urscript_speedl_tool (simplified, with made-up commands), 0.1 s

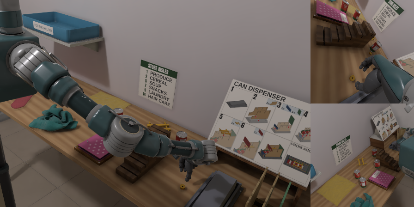R 200 774 851, -2 100 -1, -18 1 98, 41, tips 15 18 124, 24 74 125, 6 74 125, -10 40 66, -21 39 60. Base. Camera 861, 5 47 88, 100 -10 0

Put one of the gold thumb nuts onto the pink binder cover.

speedl(in_tool([-0.008, -0.006, 0.070, -0.01, -0.01, 0.05]), a=5)
rq_move(169)
set_thumb([0.000, 0.012, 0.000])
set_index([0.000, 0.000, 0.000])
set_middle([0.000, 0.000, 0.000])
set_ring([0.000, 0.000, 0.000])
set_little([0.000, 0.000, 0.000])
set_base([0.000, 0.000, 0.00])
